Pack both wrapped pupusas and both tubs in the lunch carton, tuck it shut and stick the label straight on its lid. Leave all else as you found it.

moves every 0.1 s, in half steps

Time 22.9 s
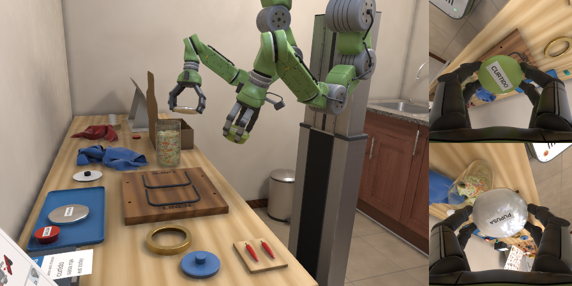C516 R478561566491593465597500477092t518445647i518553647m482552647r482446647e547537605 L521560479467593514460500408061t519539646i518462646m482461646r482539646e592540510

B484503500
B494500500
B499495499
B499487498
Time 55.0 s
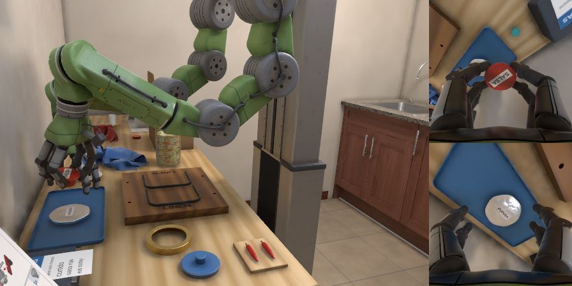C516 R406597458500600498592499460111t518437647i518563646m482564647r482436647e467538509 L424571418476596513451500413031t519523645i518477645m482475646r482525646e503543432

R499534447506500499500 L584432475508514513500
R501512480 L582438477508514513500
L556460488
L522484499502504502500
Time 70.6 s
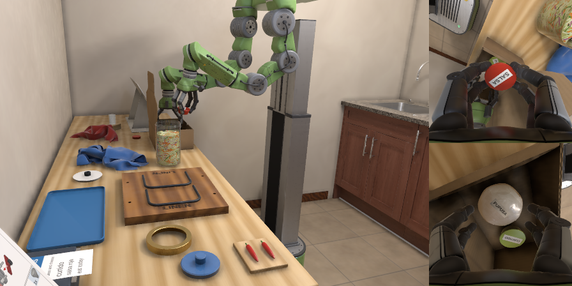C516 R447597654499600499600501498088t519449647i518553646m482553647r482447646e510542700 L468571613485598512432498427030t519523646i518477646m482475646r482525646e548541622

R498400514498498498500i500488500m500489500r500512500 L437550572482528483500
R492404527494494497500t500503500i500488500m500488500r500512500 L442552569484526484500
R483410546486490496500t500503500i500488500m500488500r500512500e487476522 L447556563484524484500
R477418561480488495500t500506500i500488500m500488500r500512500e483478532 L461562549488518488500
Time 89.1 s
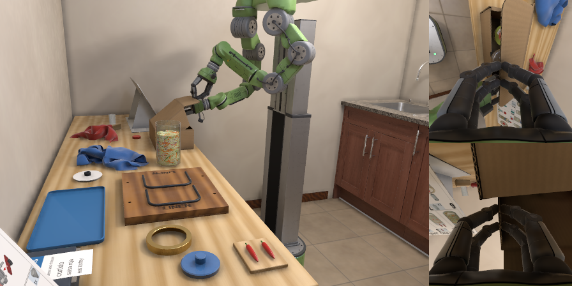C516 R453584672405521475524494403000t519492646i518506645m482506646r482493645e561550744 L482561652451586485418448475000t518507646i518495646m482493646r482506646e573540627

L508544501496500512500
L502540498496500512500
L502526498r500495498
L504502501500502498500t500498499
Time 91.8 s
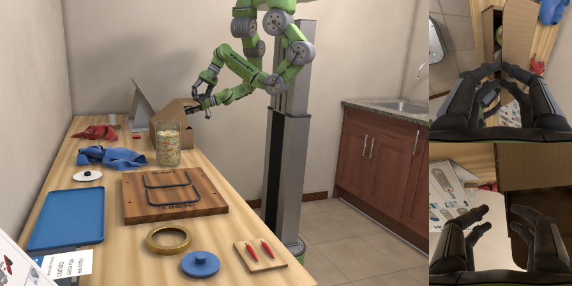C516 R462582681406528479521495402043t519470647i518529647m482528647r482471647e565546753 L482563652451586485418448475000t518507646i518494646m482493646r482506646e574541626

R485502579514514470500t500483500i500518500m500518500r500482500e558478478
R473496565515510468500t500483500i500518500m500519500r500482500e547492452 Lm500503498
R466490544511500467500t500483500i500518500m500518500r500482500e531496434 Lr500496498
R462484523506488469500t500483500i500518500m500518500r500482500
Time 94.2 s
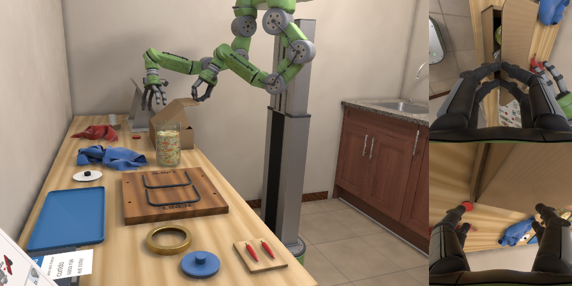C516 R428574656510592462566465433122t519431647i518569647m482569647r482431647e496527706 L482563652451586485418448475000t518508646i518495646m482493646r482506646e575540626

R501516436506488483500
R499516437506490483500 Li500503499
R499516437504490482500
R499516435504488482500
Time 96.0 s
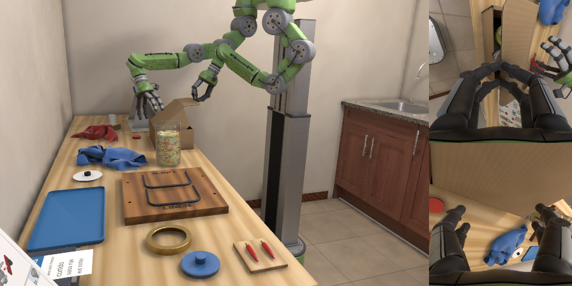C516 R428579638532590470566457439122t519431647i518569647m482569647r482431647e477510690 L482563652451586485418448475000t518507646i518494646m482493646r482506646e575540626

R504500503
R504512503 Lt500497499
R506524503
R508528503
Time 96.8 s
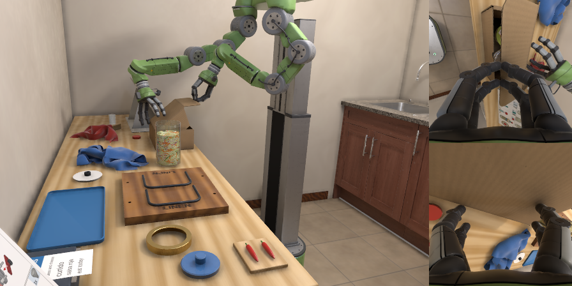C516 R430587639532590471566457439122t519431647i518569647m482569647r482431647e478514691 L482563652451586485418449475000t518507646i518494646m482493646r482506646e575540626

R508502501 L505530507501498496500
R506500501502498502500 L503540506500500498500i500503499
L501542504500500502500
L498542502497500510500m500503498
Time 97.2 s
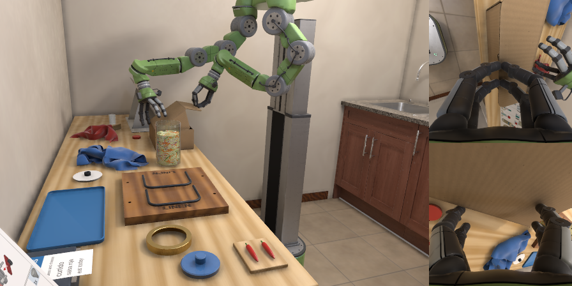C516 R431587639531591472568458439123t519431647i518569647m482569647r482431647e479515691 L483571653451586485418449474000t518507646i518494646m482493646r482505646e576542625

L496542501496500516500
Rt500501500 L490542499493500519500i500504498r500497498
L484540496490500525500m500503499r500497499
L479536493490500527500i500505498r500498499
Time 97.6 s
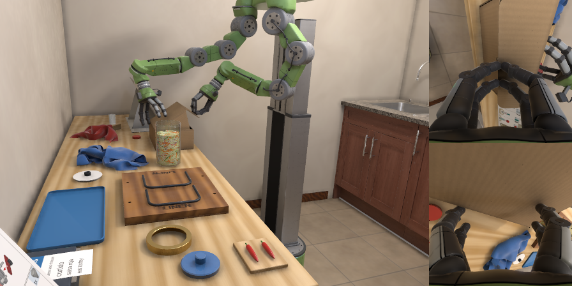C516 R431587639531591472568458440123t518430646i518569647m482569647r482431647e479515691 L480580652439577480427436477000t518507645i518493646m482492646r482505645e580546622

L475534492492502527500t500496499i500507497m500506498r500494498
L473530490492502527500t500491496i500515493m500514494r500487494
L471528490492500525500t500490496i500517492m500516493r500485493
L471528492493500521500i500517492m500516493r500485493
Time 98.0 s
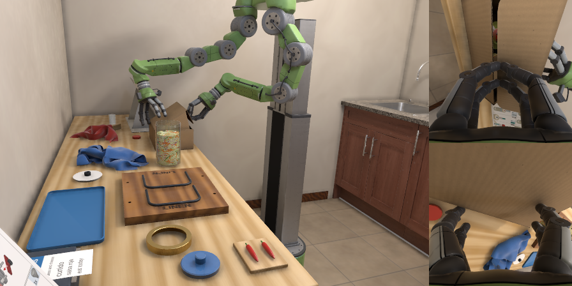C516 R431587639531591472568458440123t518430646i518569647m482569647r482431647e479515691 L474585650426563477439423482000t518505645i518494646m482493645r482504645e583549620

L471524492495500520500t500490495i500518491m500517492r500484492
Rt500502501 L479514493496502514500t500489495i500519490m500519491r500482491
Lt500488494i500520489m500520490r500481490
L500500500t500488495i500521490
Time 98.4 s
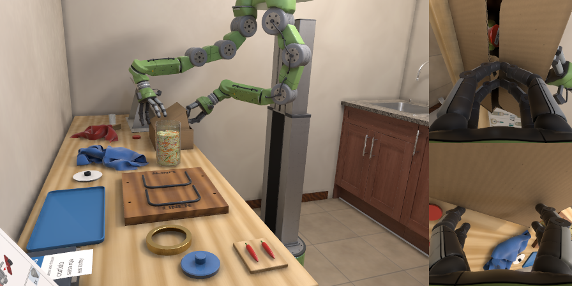C516 R431587639531591472568458440122t518431647i518569647m482569647r482431647e479515691 L470588649422557476445418484000t518505645i518494646m482494646r482504646e582550620

Lr500480490
Rt501502500 Lt500490495i500517491m500516492r500484492
R506500501502498502500 Lt500498499i500507497m500506498r500494498
R510502501505496505500 Lt500500499i500505498m500504499r500496499
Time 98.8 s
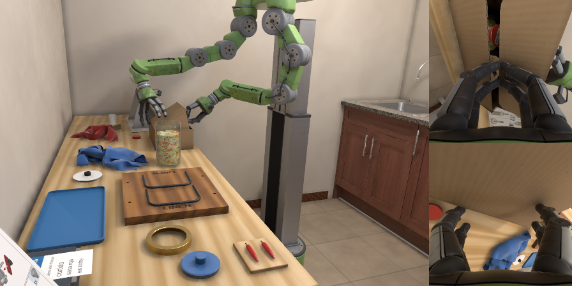C516 R431587639530591473569460440122t518431646i518569647m482569647r482431647e480515690 L470588649422557476445418484000t518505645i518494647m482493646r482505646e582550620

R512504502507494507500 L502500500i500505498m500504498r500497498
R512506502507494509500 L506498501t500497499i500507497m500507497r500493497
R512508502509492511500 L508498503t500492497i500515493m500515493r500486493
R514510500509492511500 L510496503t500488495i500521489m500520490r500480490
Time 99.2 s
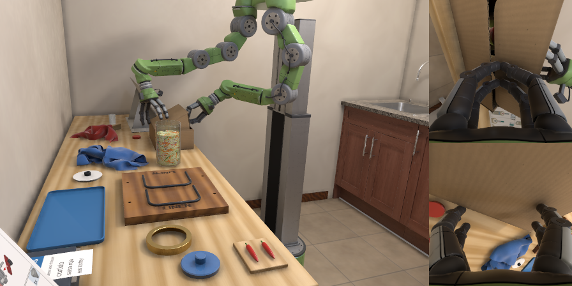C516 R432588639526594479574467441123t519432646i518570646m482569647r482431647e483517690 L471588649422557476445418484000t518505645i518494647m482493646r482504646e583550620

R512510500511492512500i500498501 L510496503
R514512502511494512500 L511496506m500520490r500481490
R512512502510494514500t500500501 L517494506t500489495
R512514502510494514500i500498501 L525488510r500481490
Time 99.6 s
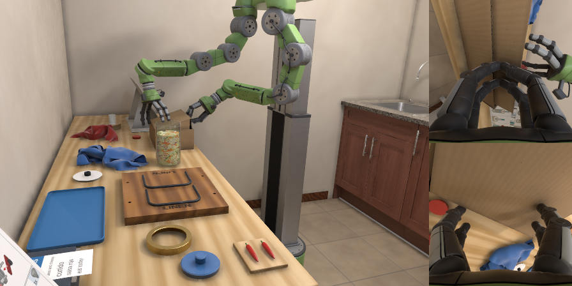C516 R433590639519597486578476442123t519431647i518571646m482569647r482431647e486520688 L474587650421557476445418484000t518505646i518494647m482494646r482504646e584550618

R510512499510494516500i500497501 L539482511t500488494i500521489m500521490r500480490
R510510499510496516500i500496501 L546476515
R508510501510498516500t500501500 L544466514
R508510501508498513500 L537458513500498500500r500480489
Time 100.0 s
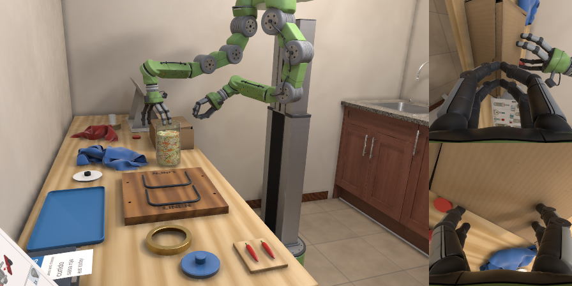C516 R434592639510599493581488443123t518431647i518569646m482569647r482431647e491523687 L483581652421557476445418484000t518505646i518494647m482494647r482504646e586548614

R506508501507498509500 L527458512
R504506501505500507500t500501500 L517464508t500490495i500518491m500517491r500483491
L509478505t500497499i500507497m500507497r500494497
Ri500497501 L504490503t500499499i500505498m500504498r500496498
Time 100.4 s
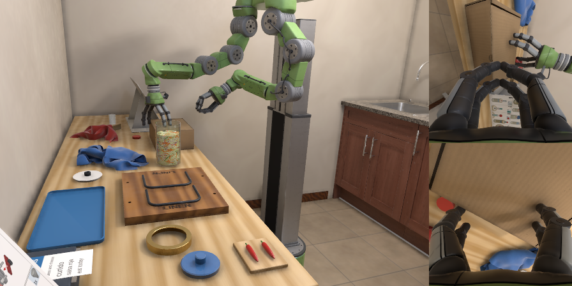C516 R434592639507600495582492443122t518431647i518569646m482569646r482431647e493525687 L486575654422557476445418483000t518505646i518494647m482493647r482505647e586547612

Lt500499499i500505498r500496498
Lt500499499i500505498
R502500502i500496501m500497501r500502500 L500498498i500504498m500504498r500496498
R500490502i500491500m500491500r500508500 L489488478499500504500t500502499i500500498m500500498r500501498
R496474501i500488500m500487500r500512500 L478478455499500508500t500510501i500491500m500491500r500510500
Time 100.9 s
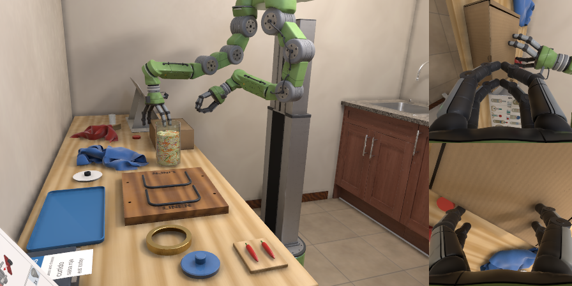C516 R434592639507600495582492443119t518431647i518566647m482566647r482434647e493524687 L484574652421556475446417483000t518507646i518494646m482492646r482506646e586547612

R499450506500498502500i500488500m500488500r500512500 L474472442497500510500t500515500i500484500m500485500r500517500
R506434517497498504500t500499500i500488500m500488500r500512500 L472470440497500510500t500513501i500485501m500486501r500515501
R517436549493496507500t500499500i500488500m500488500r500512500 L472468442497500510500t500506500m500492500
R529448581489492509500i500488500m500488500r500512500 L472468442497500510500i500497500r500503500
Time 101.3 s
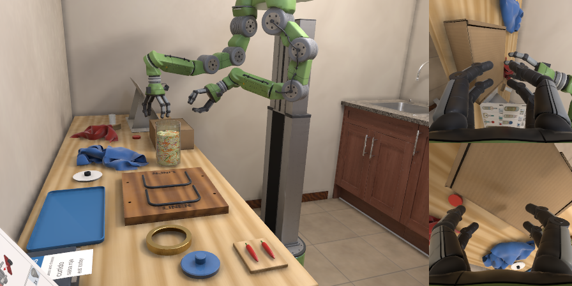C516 R435581643504600493583493444103t518431647i518550647m482550647r482450647e496525691 L478569639418551475451414485028t518522646i518479647m482478647r482522647e593545613

R536458602486490510500i500488500m500488500r500512500 L471468444496500512500
R536460608486490512500i500488500m500488500r500512500e564542576 L472470442496500512500
R536460608486490512500i500488500m500488500r500512500 L472470440495500509500m500501500
R536462606486488510500i500488500m500488500r500512500 L470470437495500509500t500499500
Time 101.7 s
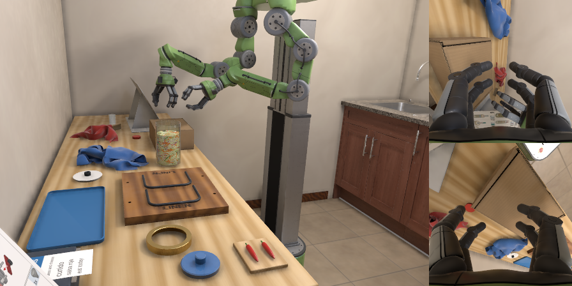C516 R442572664495598483587496451089t518430647i518535647m482535647r482465647e511533707 L472563627415545474457411487028t518522646i518478647m482478646r482522646e597546619

R534460604486488510500i500488500m500488500r500512500 L468468437496498512500i500501500r500499500
R534462604486488510500i500488500m500488500r500512500 L470470439496498512500
R536462606486490510500i500488500m500488500r500512500 L470470439497500510500
R536464602486490510500i500488500m500488500r500512500 L472470442497500510500
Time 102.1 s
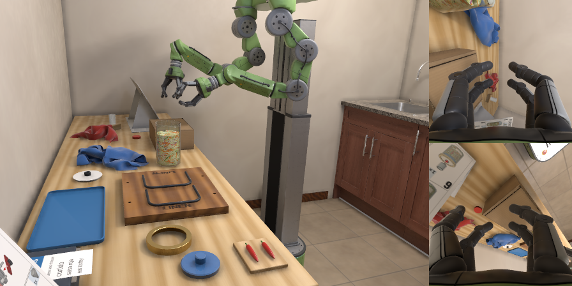C516 R449564685488595472591499458075t518430647i518521647m482521647r482479647e525535718 L465556614412539473463408489026t518521646i518479647m482479646r482521646e595546627

R525474566491492507500t500517500i500495498m500495498r500505498 L483480461
R510490528t500512500i500498500m500499500r500502500
R501498504t500513499i500497500m500497500r500503500 L501498496
Rt500511500m500497501
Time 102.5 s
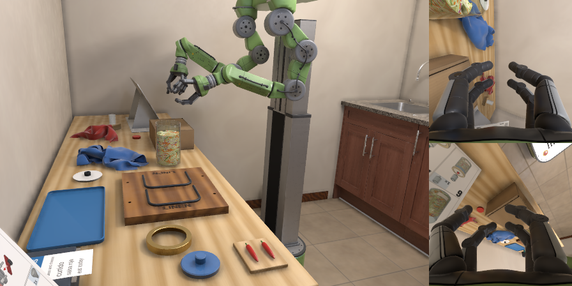C516 R452561694486593467592500461054t518445647i518515646m482515646r482485647e529535721 L462554609411536472466407490026t518521646i518479647m482479646r482521646e593547629

Rt500515500
Rt500515500
Rt500512500m500499500
Rt500512500
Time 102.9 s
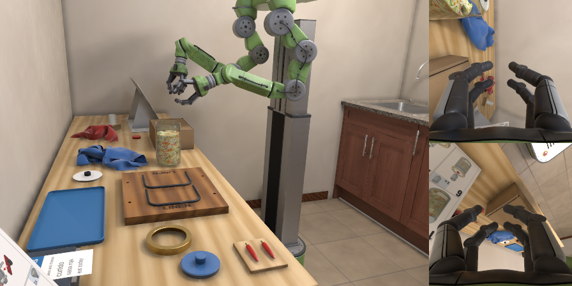C516 R452561693487594467592500461033t518463647i518512646m482512647r482488646e529535721 L462554609411536472466407490026t518521646i518479647m482479646r482521646e593547629

Rt500512500 B500501500
Rt500513499 B500503500
Rt500513499 B500507500
Rt500513500 B501512500
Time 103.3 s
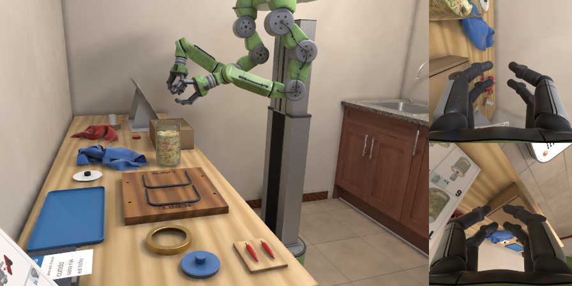C516 R452561693487594467592500461017t518479646i518512646m482512647r482488646e530535720 L463554608411536472466407490026t518521646i518479647m482479646r482521646e594547628

Rt500502499i500495498m500495498r500505498 B501518500
Rt500505497i500488495m500488495r500512495 B501522500
Rt500504500i500501500m500501500r500499500 B501526500
Rt500504500i500499500m500498500r500501500 B502530500
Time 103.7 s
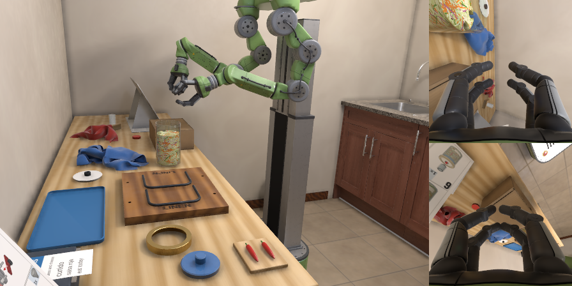C516 R454561684487594467592500461003t518487645i518505644m482507645r482493644e532535711 L465554599411536472466407490026t518521646i518479647m482479646r482521646e596547619

Rt500507498i500494497m500491496r500508496 B502535500
Rt500499501i500504502m500504502r500496502 B502539500
Rt500499502m500506502r500495502 B503542500
Rt500498502 B503546500
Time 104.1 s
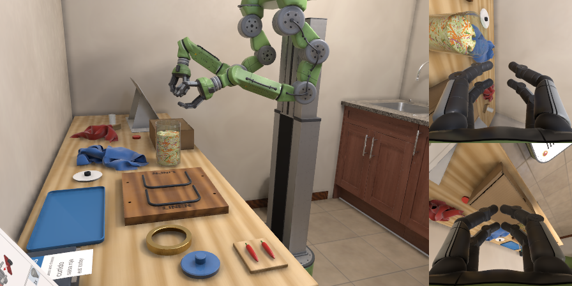C516 R458561669487594467592500461005t518488646i518509646m482510646r482490646e535535696 L468554584411536472466407490026t518521646i518479647m482479646r482521646e600547604

B503550501
B503553501
B503556500
B503559500
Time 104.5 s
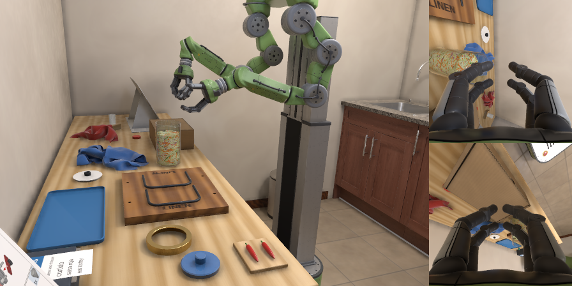C516 R463561647487594467592500461007t518488647i518511647m482512647r482488646e541535675 L474554563411536472466407490026t518521646i518479647m482479646r482521646e605547583

B503561500
B504563500
B504565500
B504567500
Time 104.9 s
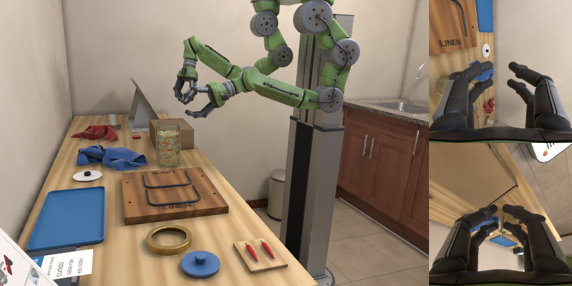C516 R470561622487594467592500461008t518488647i518511647m482512647r482488646e547535649 L480554537411536472466407490026t518521646i518479647m482479646r482521646e611547557

B504569500
B504570500
B504571501
B504572501
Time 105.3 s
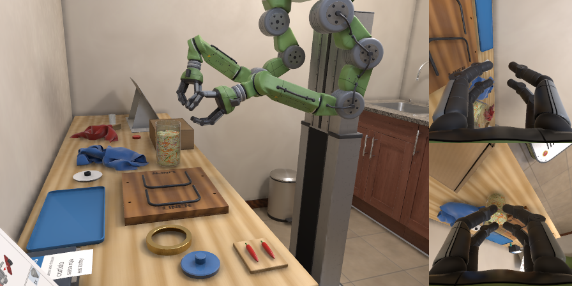C516 R476561593487594467592500461008t518488647i518511647m482512647r482488646e554535621 L487554509411536472466407490026t518521646i518479647m482479646r482521646e618547529

B504572500
B504571500
B504571500
B504570500
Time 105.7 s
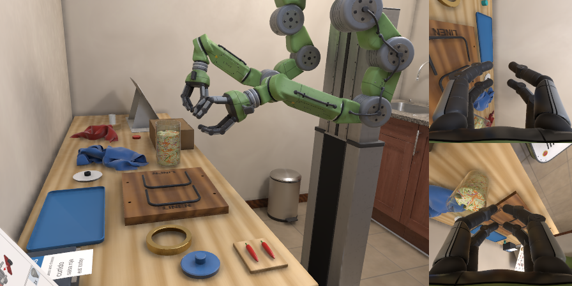C516 R484561564487594467592500462008t518488647i518511647m482512647r482488646e561535592 L495554479411536472466407490026t518521646i518479647m482479646r482521646e626547500

B504569500
B504567500
B504566500
B503564500
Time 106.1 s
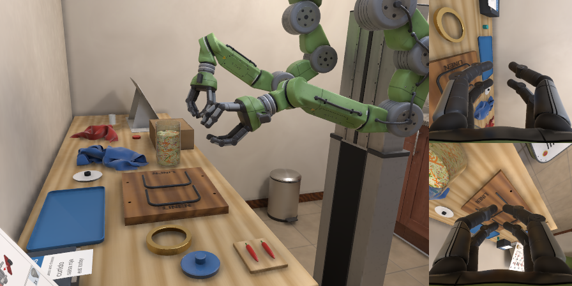C516 R491561537487594467592500462008t518488647i518511647m482512647r482488646e568535564 L502554452411536472466407490026t518521646i518479647m482479646r482521646e633547472

B503562501
B503560501
B504557500
B503554500
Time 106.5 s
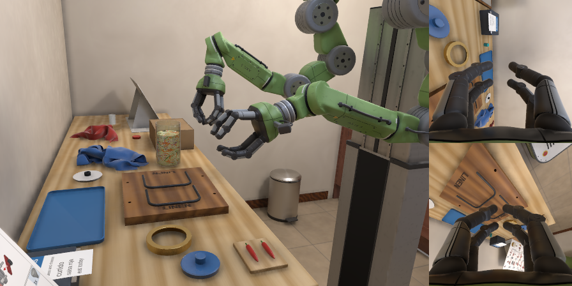C516 R497560512487594468592500462008t518488647i518511647m482512647r482488646e574535540 L508554427411536472466407489026t518521646i518479647m482479646r482521646e639547448

B503550500
B502547500
B503544500
B502540500
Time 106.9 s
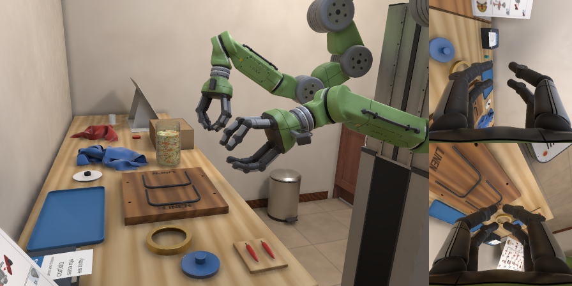C516 R502561492487594468592500462008t518488647i518511647m482512647r482488646e579535520 L513554408411536472466407489026t518521646i518479647m482479646r482521646e644547428

B502536500
B502532500
B502527500
B501522500
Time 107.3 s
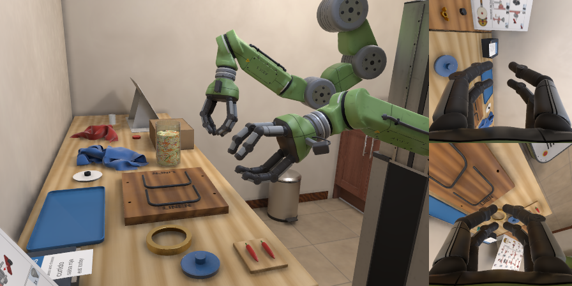C516 R505560479487594468592500462008t518488647i518511647m482512647r482488646e583535507 L516554394411536472466407489026t518521646i518479647m482479646r482521646e647547415

B501518500
B501514500
B500509500
B500505500
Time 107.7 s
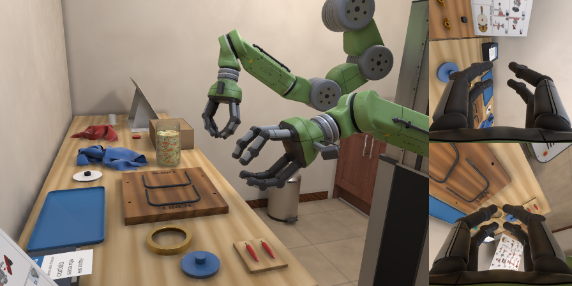C516 R507561473487594468592500462008t518488647i518511647m482512647r482488646e584535501 L518554388411536472466407489026t518521646i518479647m482479646r482521646e649547409

hold
hold
hold
hold
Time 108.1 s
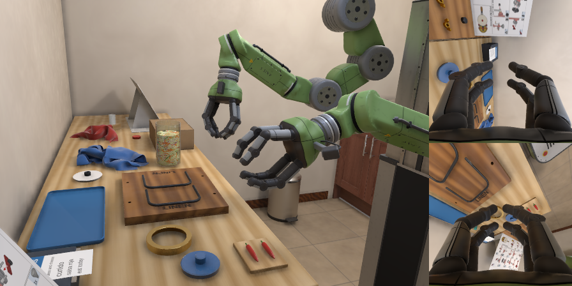C516 R507561473487594467592500462008t518488647i518511647m482512647r482488646e584535501 L518554388411536472466407490026t518521646i518479647m482479646r482521646e649547409

hold
hold
L464522497
L424548494
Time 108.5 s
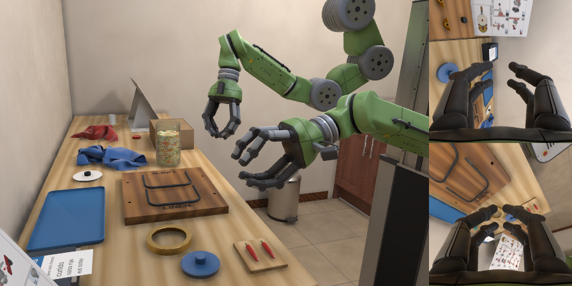C516 R507560473487594467592500462008t518488647i518511647m482512647r482488646e584535501 L515555388411536472466407490026t518521646i518479647m482479646r482521646e646548409

L402560492
L402560492
L404558493
L408558493
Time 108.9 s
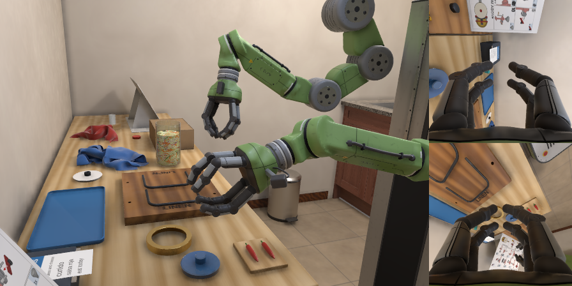C516 R506561473487594467592500462008t518488647i518511647m482512647r482488646e584535501 L494568387411536472466407490026t518521646i518479647m482479646r482521646e627552408

L408558493
L408558493
L406558493
L406560493500498500500
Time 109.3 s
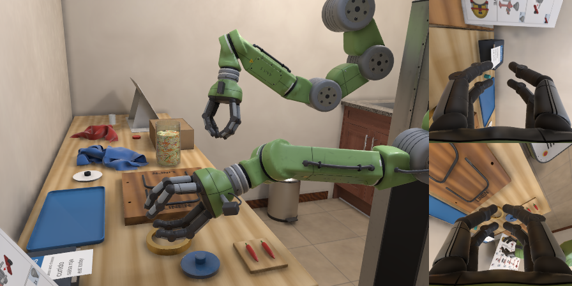C516 R507560473487594467592500462008t518488647i518511647m482512647r482488646e584535501 L475580385411536472466407490026t518521646i518479647m482479646r482521646e607552407

L406560493
L412554494
L446534497
hold
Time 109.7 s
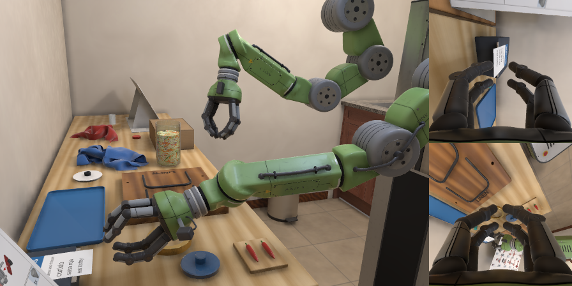C516 R506561473487594467592500462008t518488647i518511647m482512647r482488646e585535501 L457591384411535471466406490026t518521646i518479647m482479646r482521646e587548406

hold
hold
hold
hold
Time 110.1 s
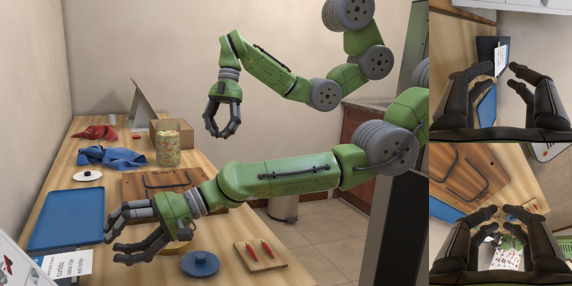C516 R507560473487594467592500462008t518488647i518511647m482512647r482488646e585535501 L458591384411536471466407489026t518521646i518479647m482479646r482521646e587548406

L489518492500502500500
L479534489
L475534489
L475524489500502500500
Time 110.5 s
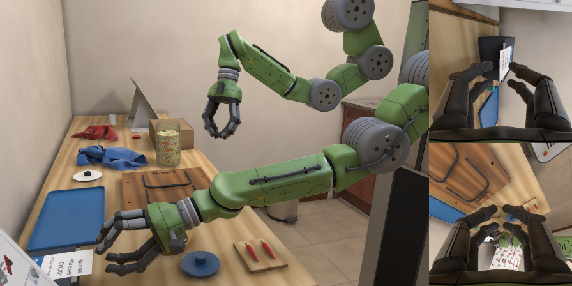C516 R507561473487594467592500462008t518488647i518511647m482512647r482488646e584535501 L454597382411535472466407490026t518521646i518479647m482479646r482521646e581546405

L473514488
L475506490
L479500493
L484498496
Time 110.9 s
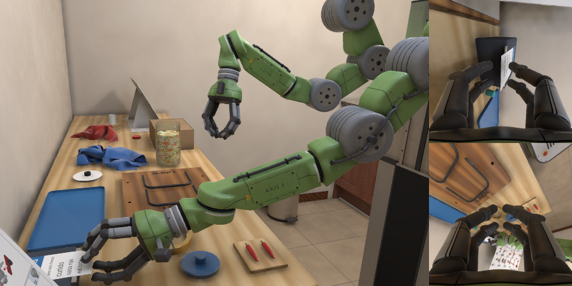C516 R507561473487594467592500462008t518488647i518511647m482512647r482488646e585535501 L448599380411535472466406490026t518521646i518479647m482479646r482521646e572540403

L492496497
hold
hold
Lt500498500i500503500m500502500r500498500
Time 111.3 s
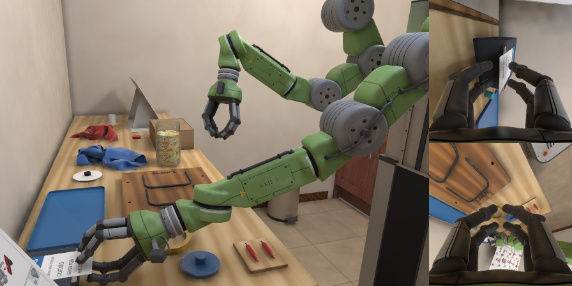C516 R507561473487594467592500462008t518488647i518511647m482512647r482488646e585535501 L447599380411536472466407490026t518521646i518479647m482479646r482521646e569538403

Lt500496500i500505500m500504500r500496500
Lt500496500i500505500m500504500r500496500
Lt500496500i500505500m500505500r500496500
Lt500496500i500505500m500504500r500496500
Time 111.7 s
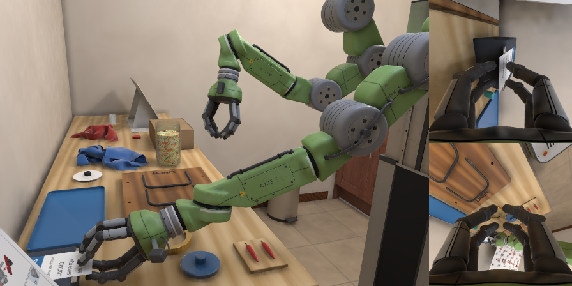C516 R507561473487594467592500462008t518488647i518511647m482512647r482488646e585535501 L447599380411536472466407490015t518516646i518485647m482484646r482516646e569538403

Lt500496500i500505500m500505500r500496500
Lt500496500i500505500m500505500r500496500
Lt500496500i500505500m500505500r500496500
Lt500496500i500505500m500505500r500496500
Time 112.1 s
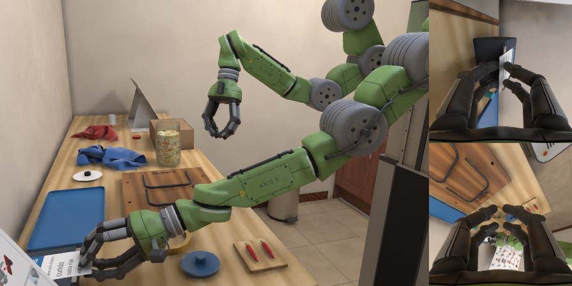C516 R507561473487594467592500462008t518488647i518511647m482512647r482488646e585535501 L447599380411536472466407490004t518511646i518491647m482489647r482512646e569538403

Lt500496500i500505500m500505500r500495500
Lt500496500i500504500m500505500r500495500
Lt500501500m500505500r500495500
Lt500497498i500506497m500504498r500496498
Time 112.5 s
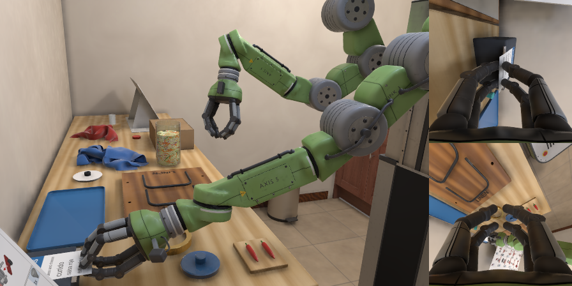C516 R507561473487594467592500462008t518488647i518511647m482512647r482488646e585535501 L447599380411536472466407490000t518509647i518494647m482494647r482509647e569538403

L502498500t500492496i500513493m500510494r500489494
Lt500486493i500519489m500517490r500482490
Lr500481490
L506498501
